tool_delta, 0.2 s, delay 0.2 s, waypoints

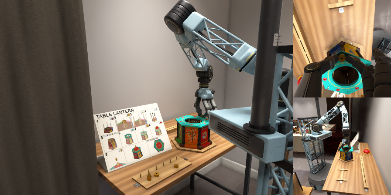R 360 399 1299, -1 100 0, 49 0 -87, 19, tips 0 -22 176, 30 99 175, 0 20 178, -30 100 175. Base. Camera 1377, 0 21 98, 100 2 0

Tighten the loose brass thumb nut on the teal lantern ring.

R500500498499500427504t500498500i500500500m500502500r500500500 B499500500
